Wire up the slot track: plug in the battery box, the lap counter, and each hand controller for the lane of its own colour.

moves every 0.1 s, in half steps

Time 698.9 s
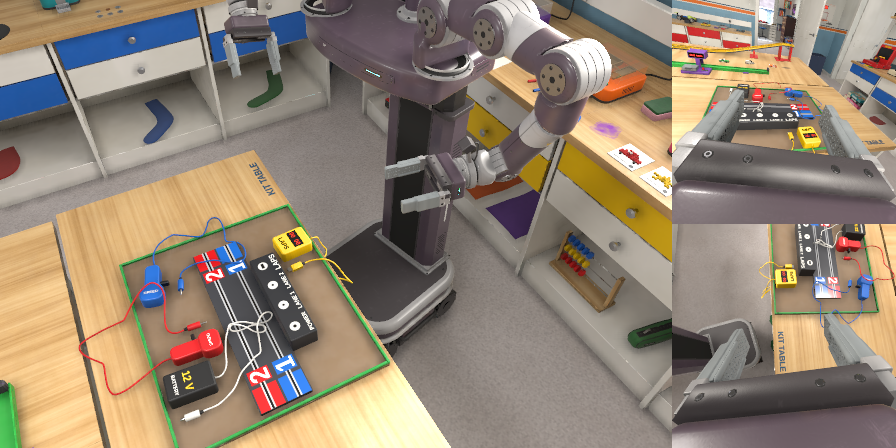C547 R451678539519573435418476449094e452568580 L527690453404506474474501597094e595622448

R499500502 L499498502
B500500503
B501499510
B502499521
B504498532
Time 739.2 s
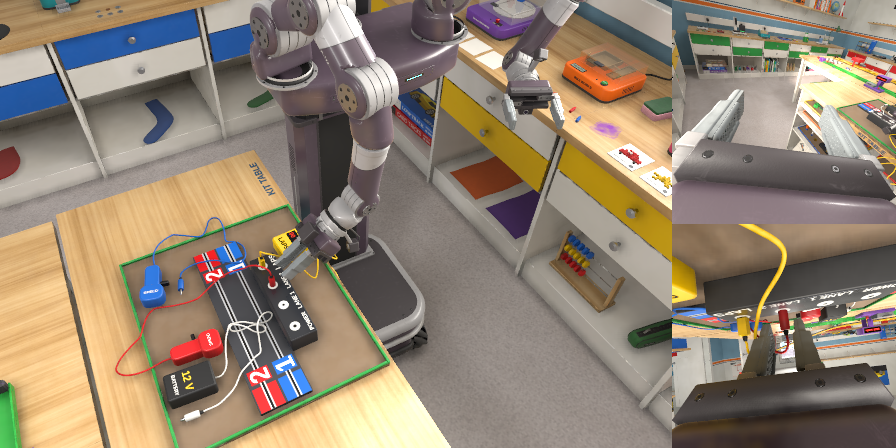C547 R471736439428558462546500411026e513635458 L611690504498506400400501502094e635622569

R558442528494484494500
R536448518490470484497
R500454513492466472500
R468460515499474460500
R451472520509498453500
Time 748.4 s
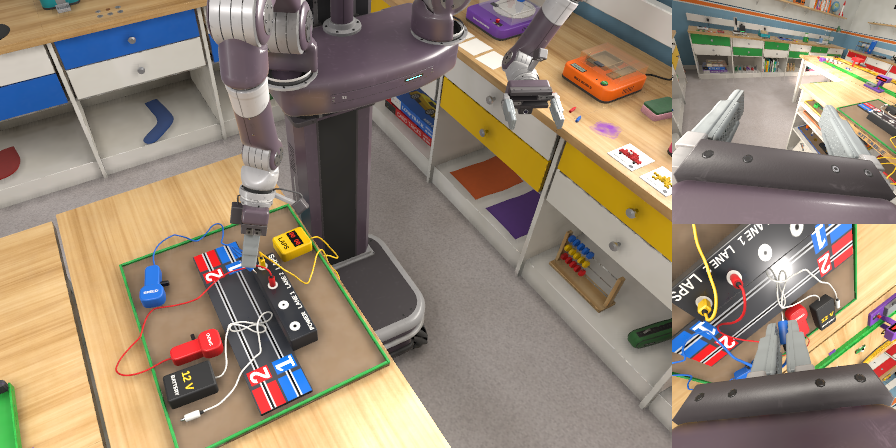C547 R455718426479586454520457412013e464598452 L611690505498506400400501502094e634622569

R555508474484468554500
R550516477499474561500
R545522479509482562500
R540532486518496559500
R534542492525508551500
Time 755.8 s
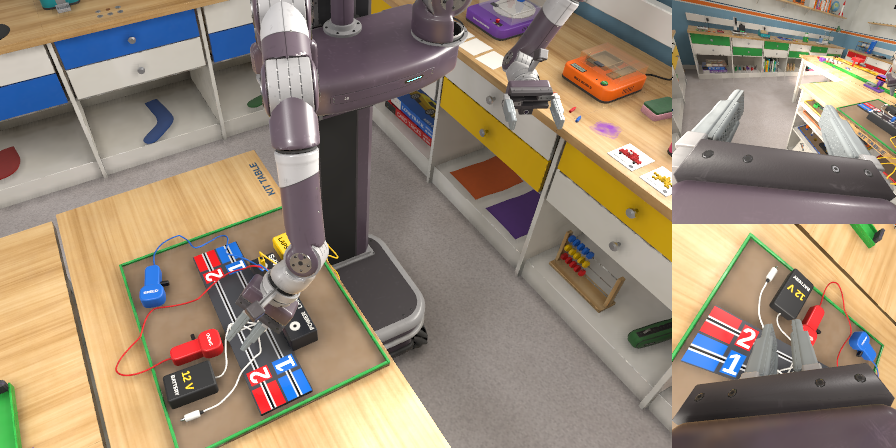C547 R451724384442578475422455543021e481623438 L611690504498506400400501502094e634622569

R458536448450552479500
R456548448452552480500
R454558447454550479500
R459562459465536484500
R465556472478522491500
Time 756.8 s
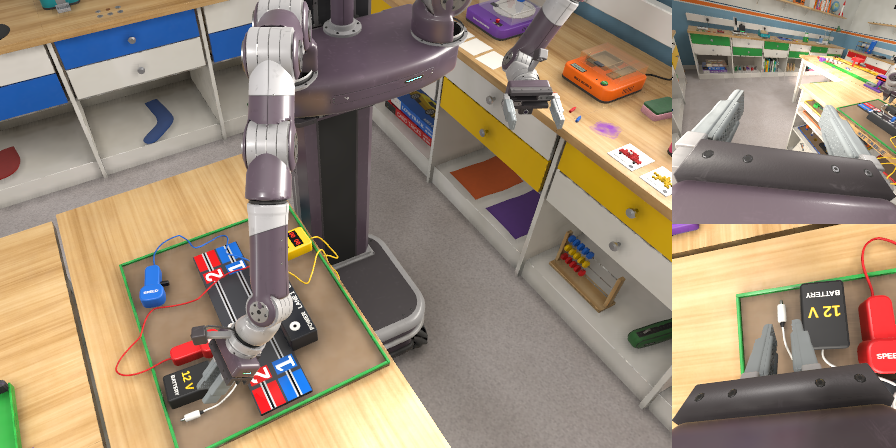C547 R437742369444576468451500587021e471650437 L611690504498506400400501502094e634622569

hold
hold
R502498501
hold
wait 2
L497500501
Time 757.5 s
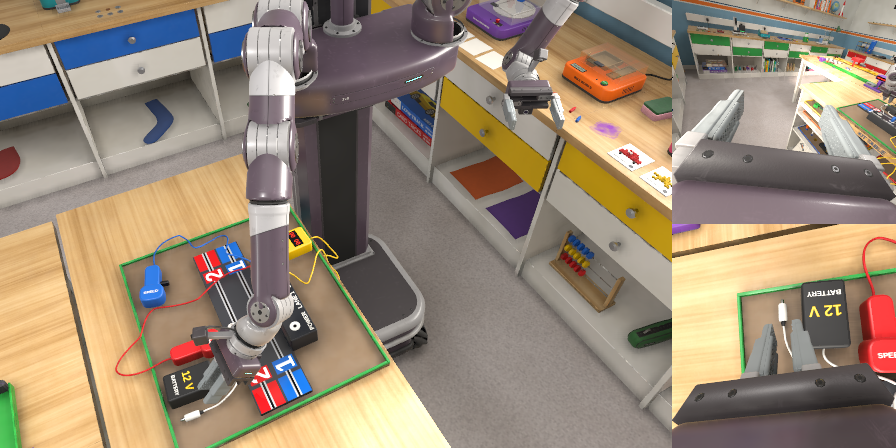C547 R437742368444576468451500587021e472650437 L611690504498506400400501502094e634622569

L499506502
Re499502502 L499516502e500516500
Re499502502 L497524501e500524500
R497496501e500500500 L497528501e498528499
Re499500497 L499532502e500532500
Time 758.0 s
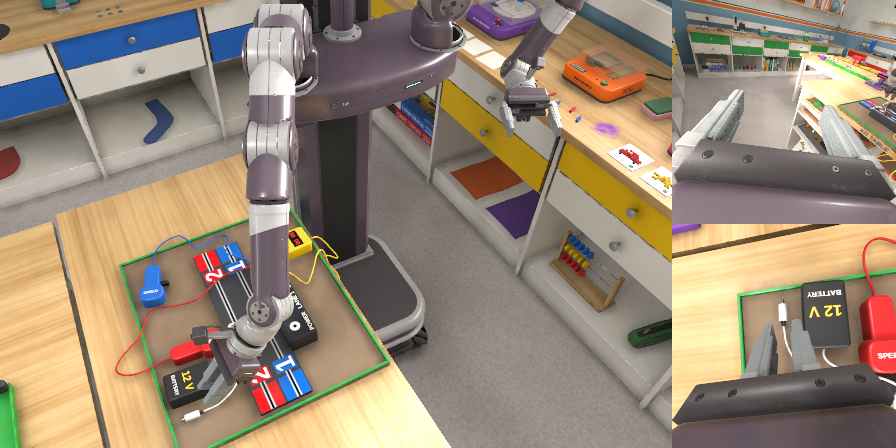C547 R437742368444576468451500587021e471650437 L611696504498506400400501502094e634628569

R499498502e499500497 L499532502e502532501
Re501500498 L499520502e500520500
L497512501
hold
hold
Re499504497 L499500502e500500500
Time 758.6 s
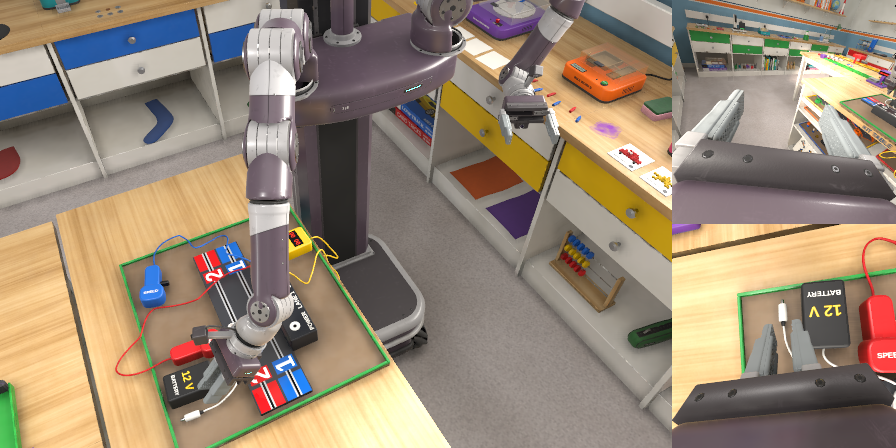C547 R437742369444576468451500587021e472650437 L611700504498506400400501502094e634633569

L499502502
hold
hold
hold
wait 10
R490506491500510500500
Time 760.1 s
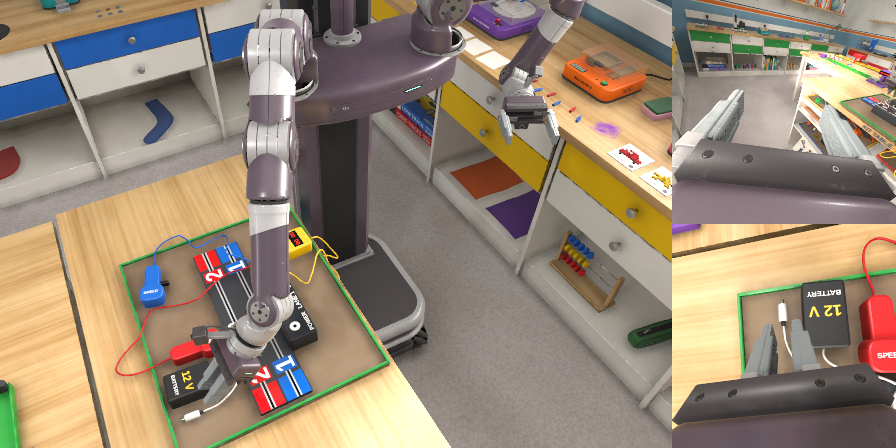C547 R437742369444576468451500587021e472650437 L611701504498506400400501502094e634633569

R484514480500520500500
R473524479500516500500
R466528482
R466528489
R475524492
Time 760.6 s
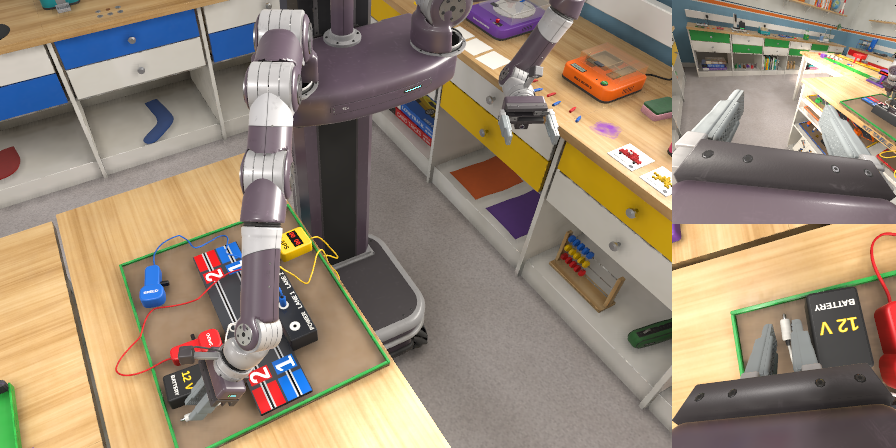C547 R430749363441576475460500592021e469664435 L611701504498506400400501502094e634633569

R487522496
R494520498
R498514499
R499510502
hold
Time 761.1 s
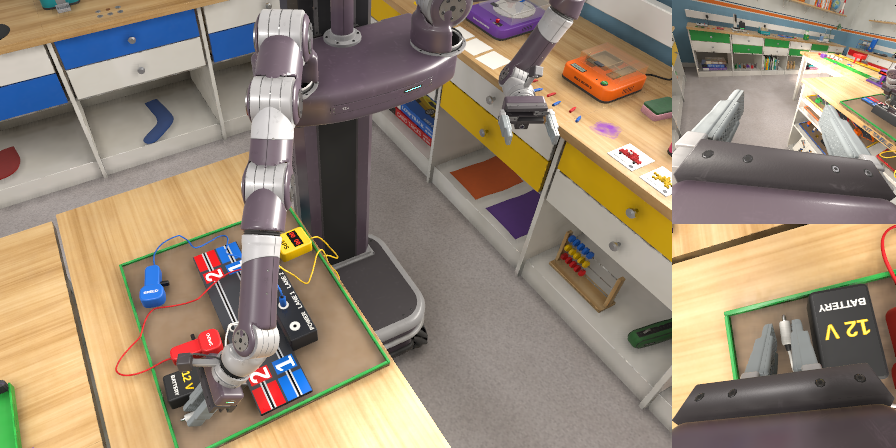C547 R429753363441576474460500592021e468673437 L611701504498506400400501502094e634633569

hold
R499502502501500498500
hold
hold
R499502502500500500479
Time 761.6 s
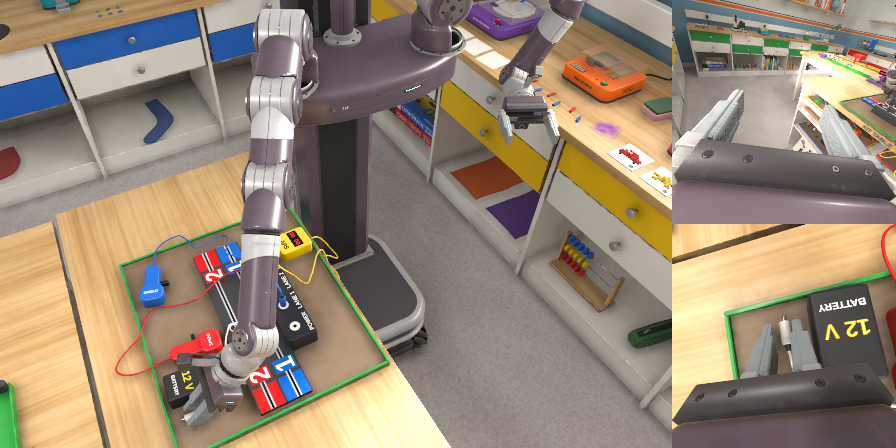C547 R429753363441577474460500592021e468673437 L611701505498506400400501502094e634633569

hold
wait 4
R499500502
R499488502
R499470502502498501500
R503438505508494503500
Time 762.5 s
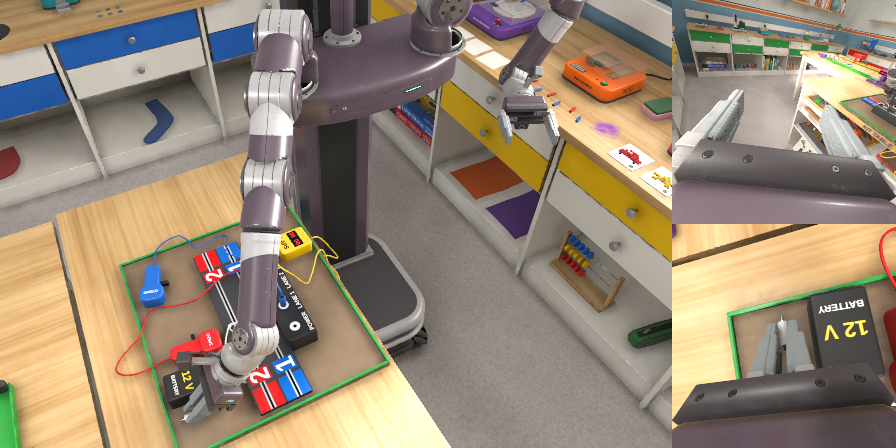C547 R429750363441576474459500591013e468669436 L611701504498506400400501502094e634633569

R510414516515486505500
R521408526530470510500
R529418535543456516500
R534434539548450520500
R535448539550448521500
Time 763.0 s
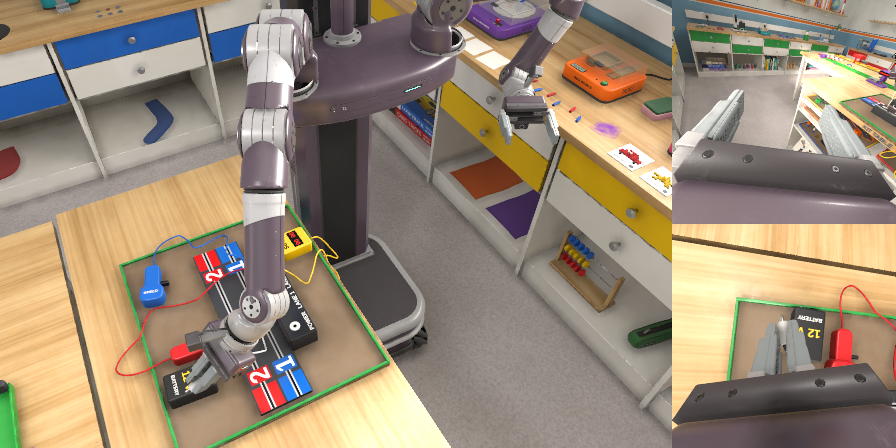C547 R435730369439576477436470571013e472640433 L611701505498506400400501502094e634633569

R535460539550448521500
R537468540549448518500
R537474540549448518500
R535478539549448518500
R534482539549446518500
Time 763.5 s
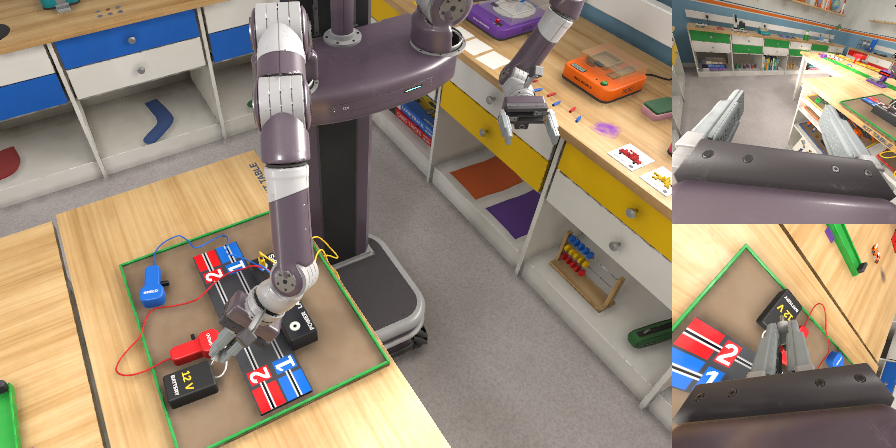C547 R445722379436574480423437513013e479627435 L611701504498506400400501502094e634633569

R536484537549446518500
R536488537549446518500
R534490537548448520500
R534494537546448520500
R536496537546448520500
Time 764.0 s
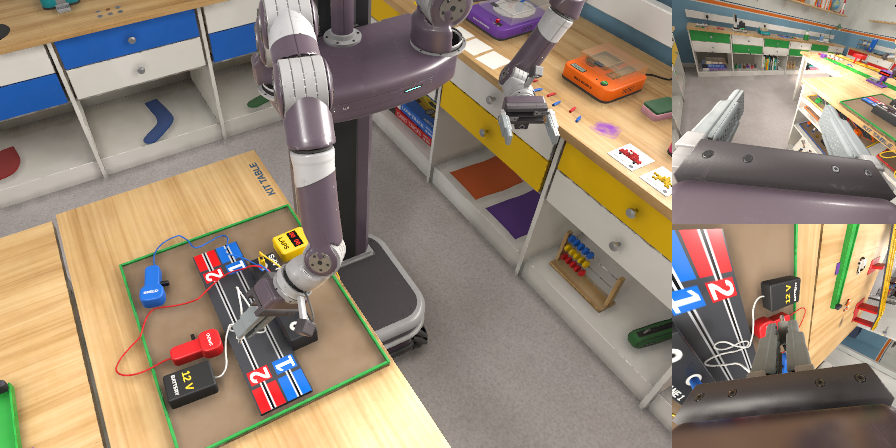C547 R455719389433571479446433449013e488620438 L611701504498506400400501502094e634633569

R536498537546448520500
R537500535546446520500
R536504537544446519500
R536506537544448519500
R538512538544448521500
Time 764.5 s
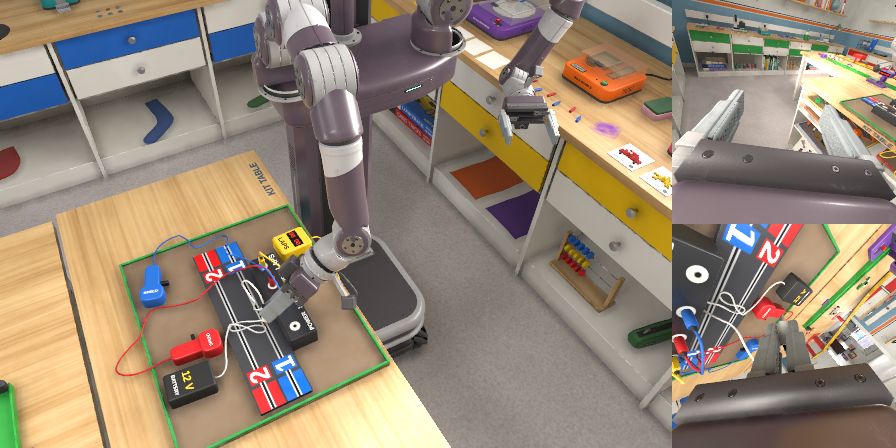C547 R466720399431568474494459409013e497618441 L611701505498506400400501502094e634633569

R538518538541446522500
R538530538541446522500
R537542535539450521500
R525552525528464516500
R513556513518478510500
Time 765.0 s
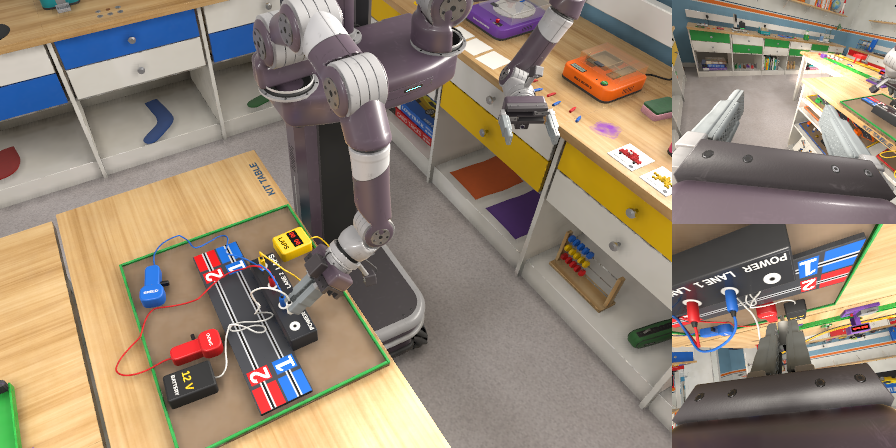C547 R477730408431564466541496409013e508626444 L611701505498506400400501502094e634633569

R503536505509488503500
R499512502
hold
hold
hold
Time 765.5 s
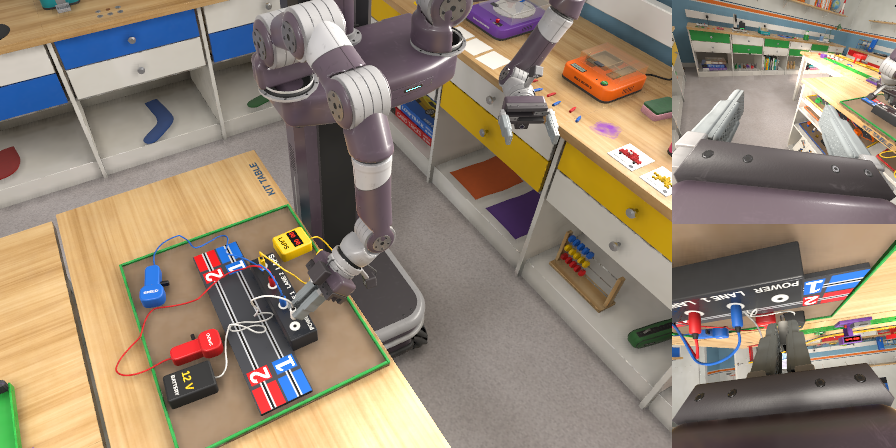C547 R477734408432565465546500411013e509630444 L611701505498506400400501502094e634633569

hold
R496500501
hold
hold
hold
R498510499
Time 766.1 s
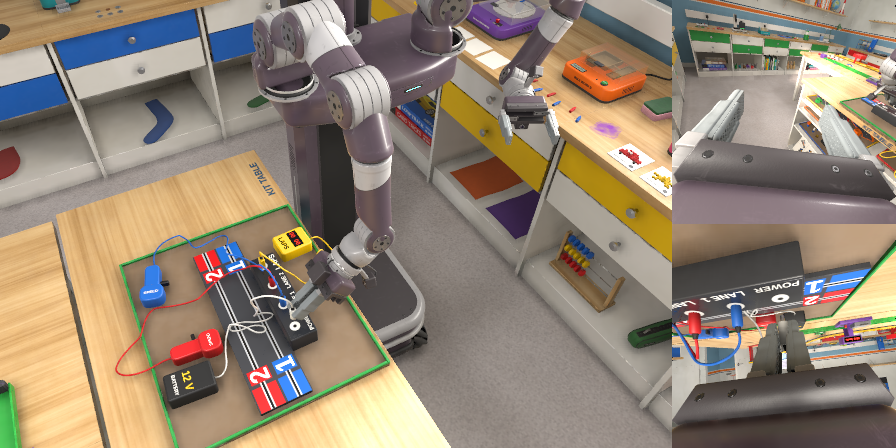C547 R477734408432565465546500411013e509630444 L611701505498506400400501502094e634633569

R496522499
R496522499
R498516499500500500500
R499510502
R499508502
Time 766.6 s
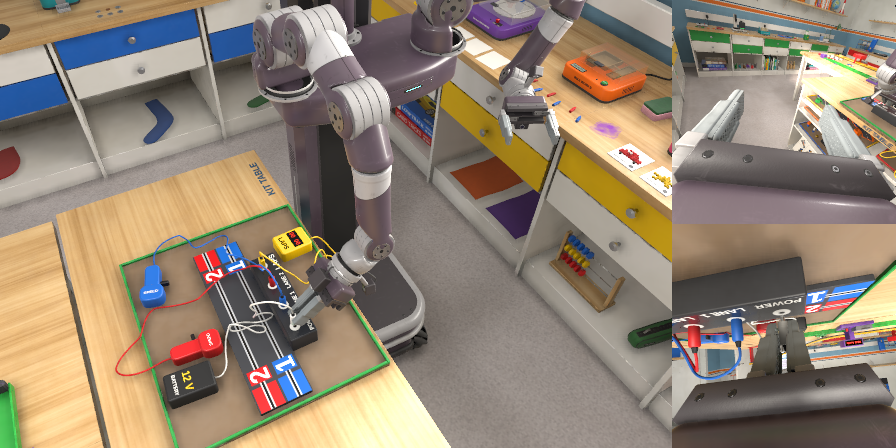C547 R477739408432564465546501411013e509636443 L611701504498506400400501502094e634633569

R497508501
R497506501
R496504501
hold
hold
R496508501
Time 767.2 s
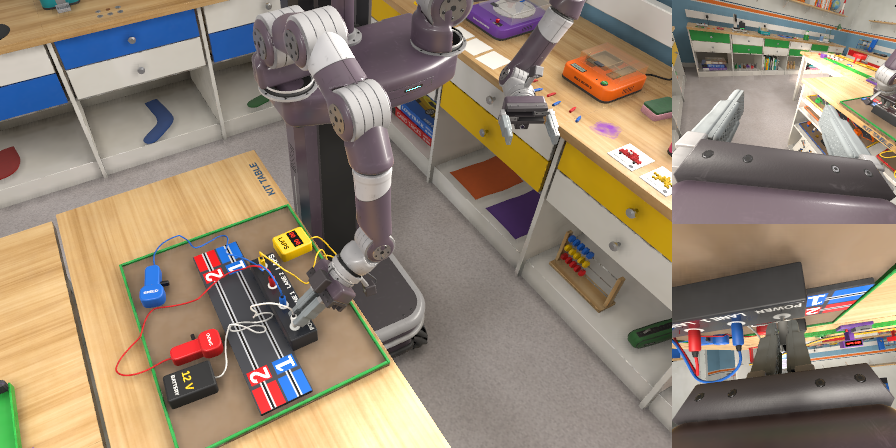C547 R477740408432564465546500411013e509637443 L611701505498506400400501502094e634633569

R496514501501500498500
R496518501501500496500
R496520501
R496520501
R496514501
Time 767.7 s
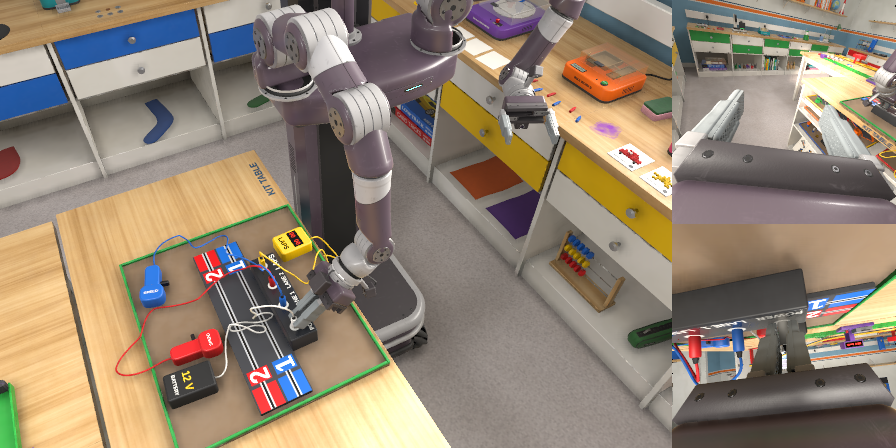C547 R477742408432564465546500411013e509639443 L611701505498506400400501502094e634633569

R496514501
hold
hold
R496506501
R496498501503500499500
R496496501
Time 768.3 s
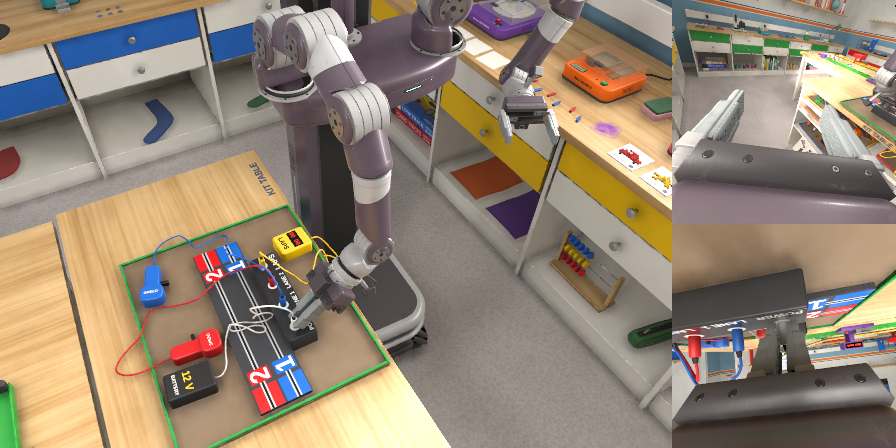C547 R477742408432565465546500411013e509638443 L611701504498506400400501502094e634633569

hold
hold
R497496501
R497496501499500502513
hold
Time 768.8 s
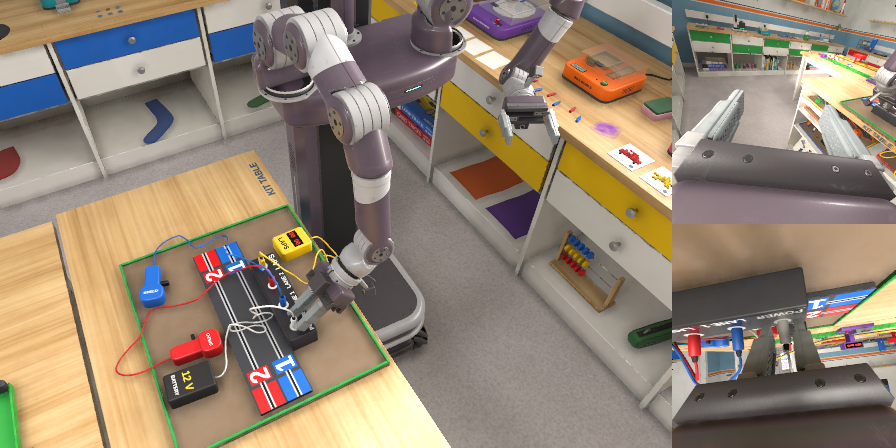C547 R477742408432565465546500411026e509638443 L611701504498506400400501502094e634633569

hold
hold
R500498500
R507490504
R517480512
R539460523
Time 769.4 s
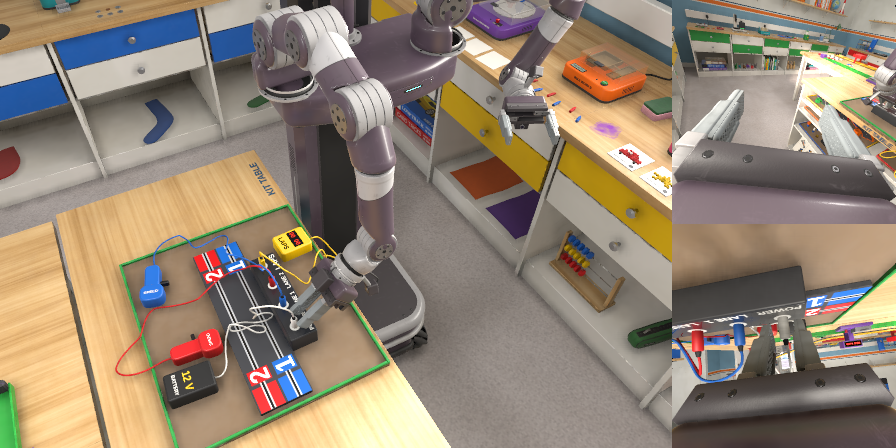C547 R479740409432565465546500411026e511636444 L611701504498506400400501502094e634633569

R557438532500502500537
R561420533
R550410527500500500540
R528414518500500500531
R508428507
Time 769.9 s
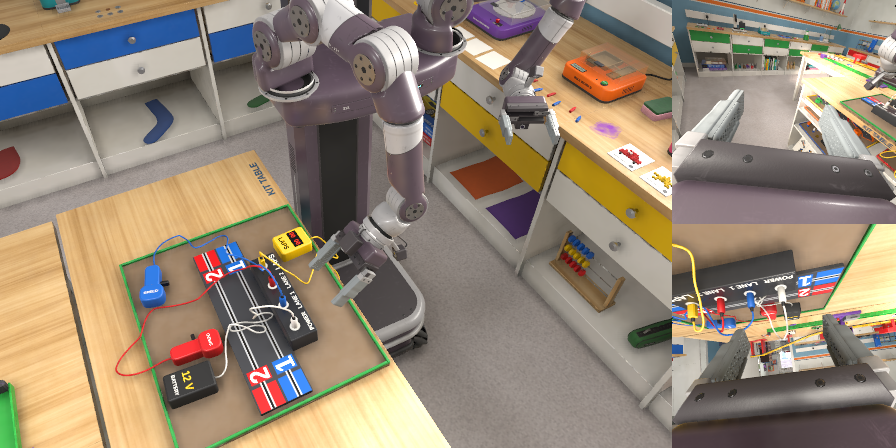C547 R493719416433565464546499411094e519617453 L611701505498506400400501502094e634633569

R499458502
R497484501
hold
hold
hold
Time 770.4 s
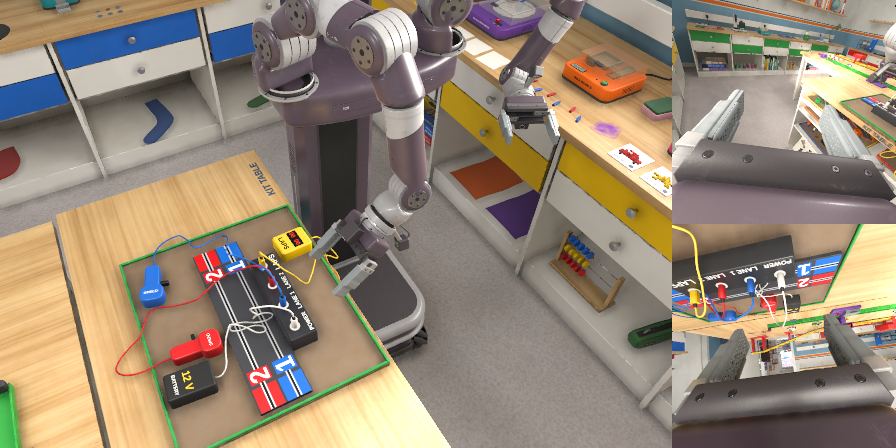C547 R493714416432565465546500411094e518612455 L611701504498506400400501502094e634633569

hold
hold
hold
hold
hold
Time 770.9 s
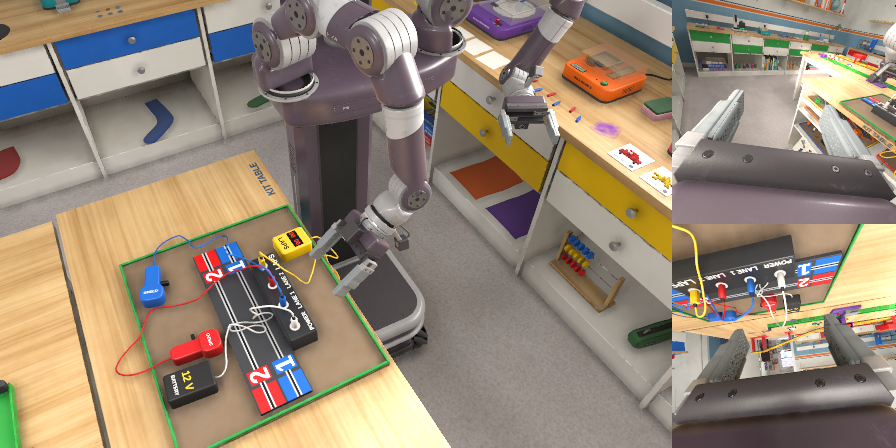C547 R493714416432565465546500411094e518612455 L611701505498506400400501502094e634633569

hold
hold
hold
hold
hold
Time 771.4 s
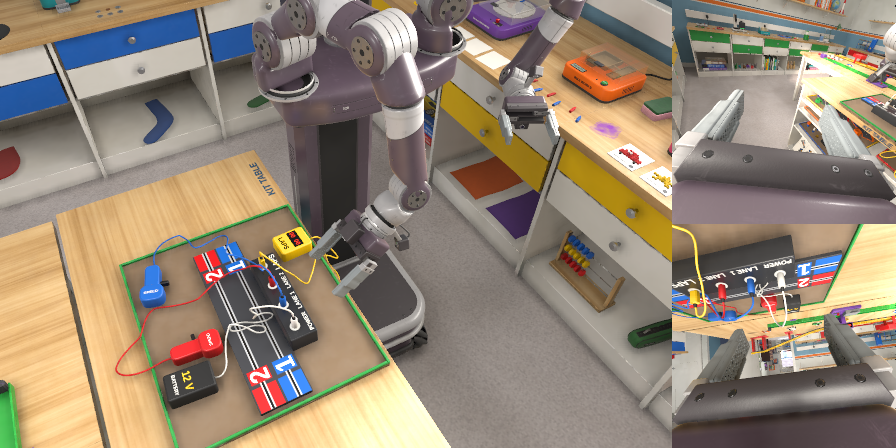C547 R493714416432565465546500411094e518612455 L611701505498506400400501502094e634633569

done
